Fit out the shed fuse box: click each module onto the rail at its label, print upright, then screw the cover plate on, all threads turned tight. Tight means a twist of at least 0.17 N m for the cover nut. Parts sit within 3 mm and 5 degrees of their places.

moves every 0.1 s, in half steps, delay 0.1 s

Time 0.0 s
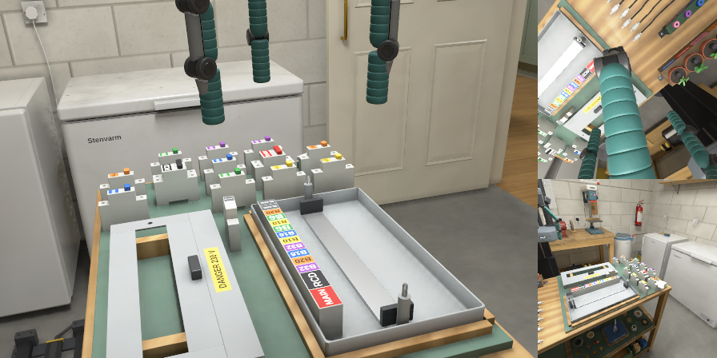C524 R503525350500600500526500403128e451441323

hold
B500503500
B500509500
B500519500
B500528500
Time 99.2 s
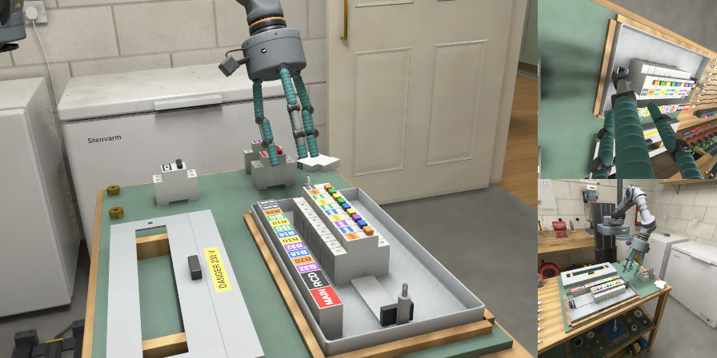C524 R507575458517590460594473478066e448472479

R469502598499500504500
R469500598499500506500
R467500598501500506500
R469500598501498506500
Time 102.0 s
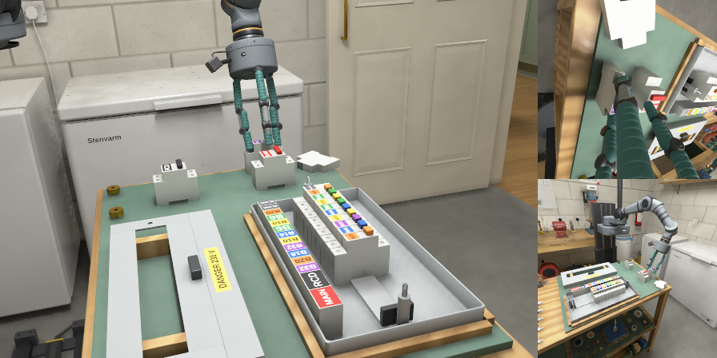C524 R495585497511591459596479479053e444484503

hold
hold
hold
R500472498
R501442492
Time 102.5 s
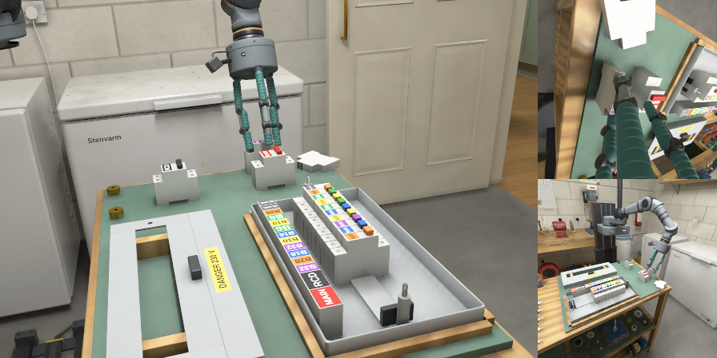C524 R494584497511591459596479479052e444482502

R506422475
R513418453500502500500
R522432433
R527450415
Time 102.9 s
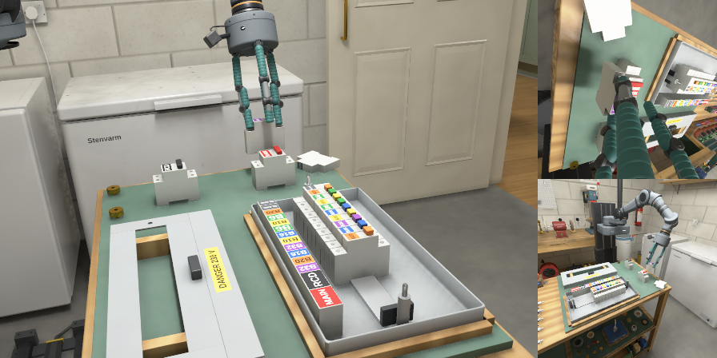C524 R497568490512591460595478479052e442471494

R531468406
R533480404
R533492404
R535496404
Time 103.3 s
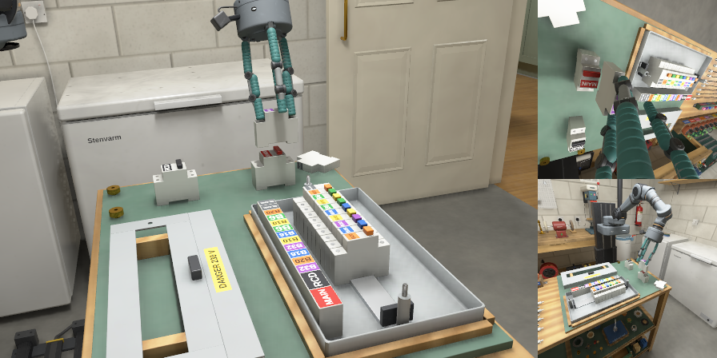C524 R504562469511591460595479479052e445468481

R535498402
R534498400
R533500402
R535500402
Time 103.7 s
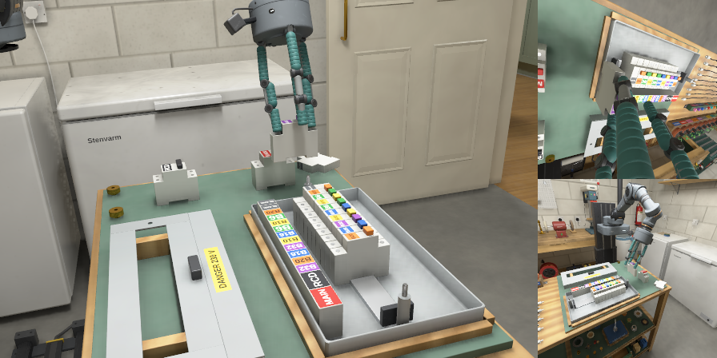C524 R511561448511591460595479479052e450470467

R535500402
R533498404
R527498417
R522498439
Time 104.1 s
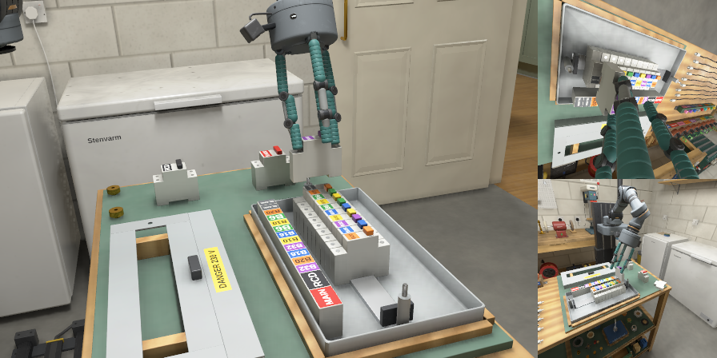C524 R518561426510591460595480478052e454476454

R513500468
hold
hold
hold
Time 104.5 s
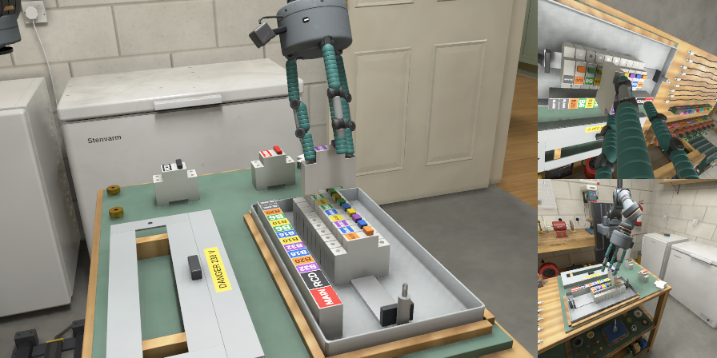C524 R520562420511591459595479479052e455478452

hold
hold
B500496500
B500484500
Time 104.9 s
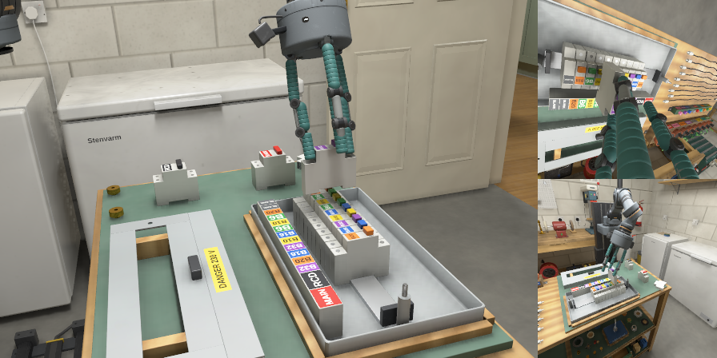C524 R520562420511591459595479479052e455478451

B500469500
B500455500
B501447500
B501446501
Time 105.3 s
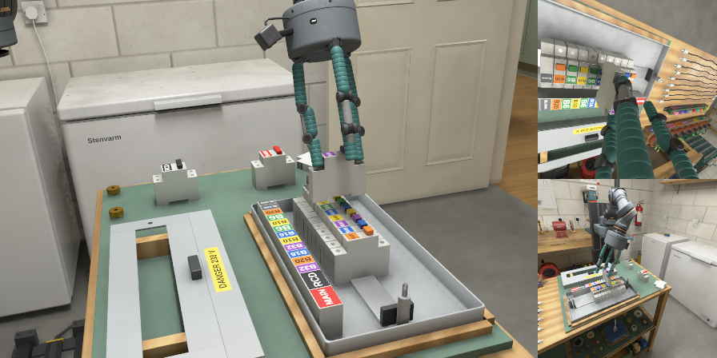C524 R524561406511591459595479479052e460478434

B500452501
B500463500
B500478500
hold
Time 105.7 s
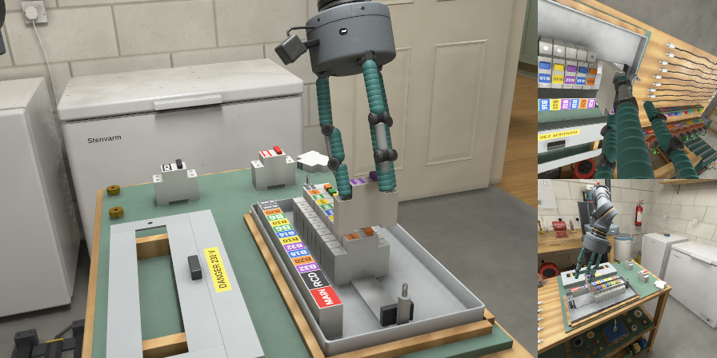C524 R529562387511591460595479479052e464478418

hold
hold
hold
hold
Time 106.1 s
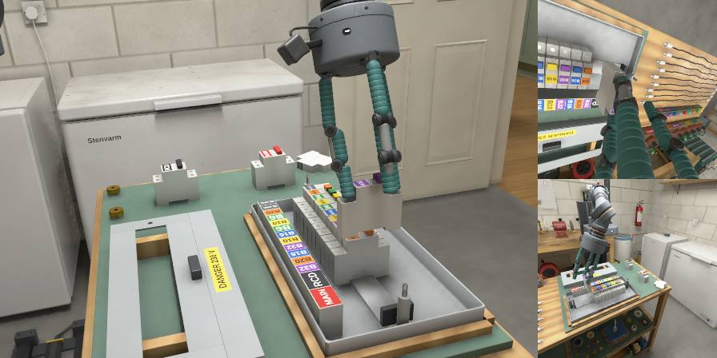C524 R529561388511591459595479479052e464478419

hold
hold
hold
R500518502
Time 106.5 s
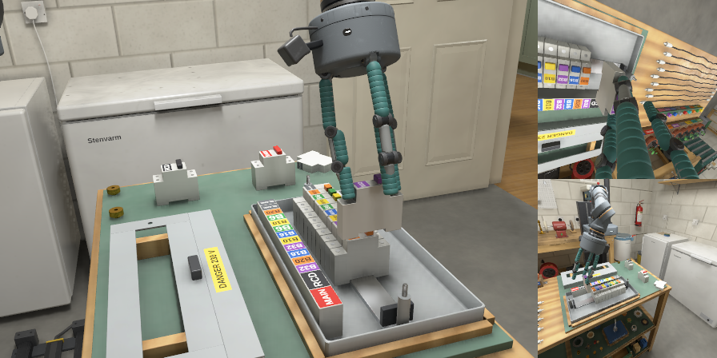C524 R529562387511591459595479479052e464478419

R500538500
R502552500
R502556502
R502552502
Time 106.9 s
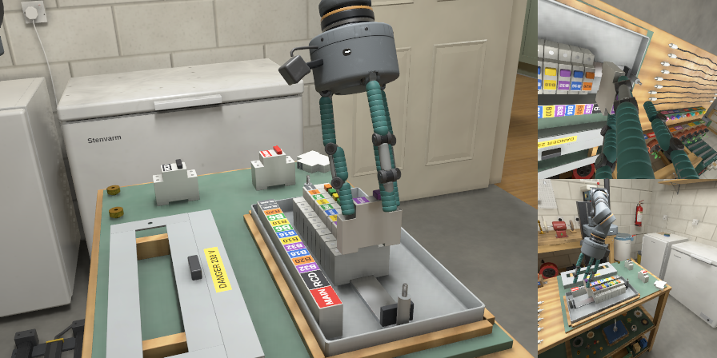C524 R529570388511591459595479479052e466483419

R500542500
R500524500
R500508500
hold
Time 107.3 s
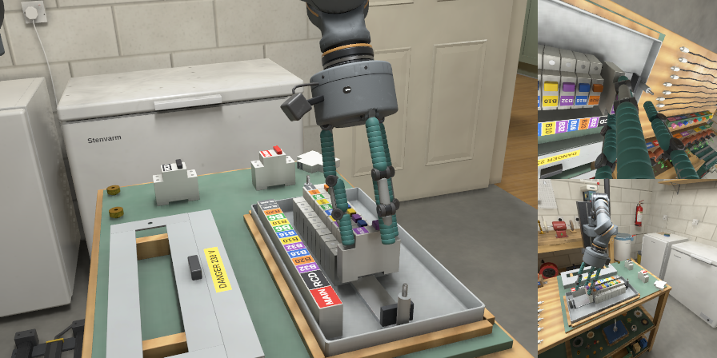C524 R530578388511591459595479479052e467486419

hold
hold
R499510506500502502500
R496522512
R498526512
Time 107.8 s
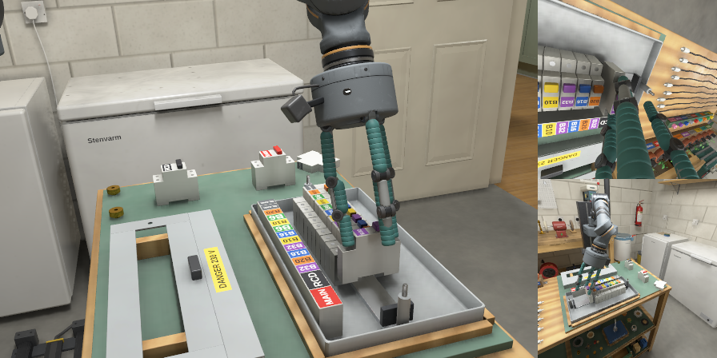C524 R529580388510591459595480478052e468488420

R499522506
R500520502
R498520500
R500526500
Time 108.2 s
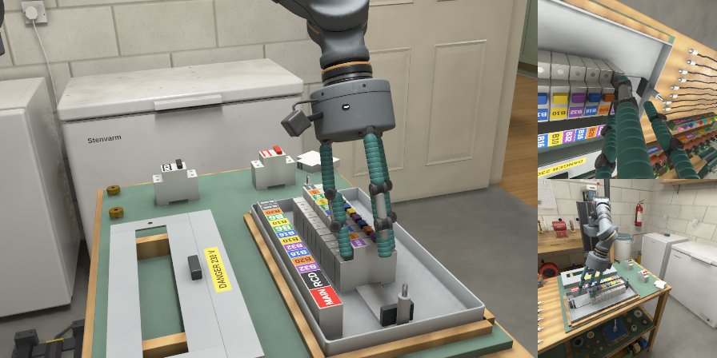C524 R529583390510591459595479478052e469490420

R500532500
R500532498
hold
hold
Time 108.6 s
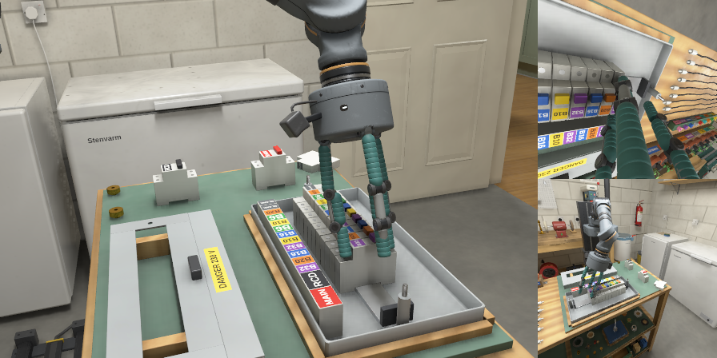C524 R529584390511590459595479478052e469491420

R500516498500500500513
R500498500
R495476505
R484456514
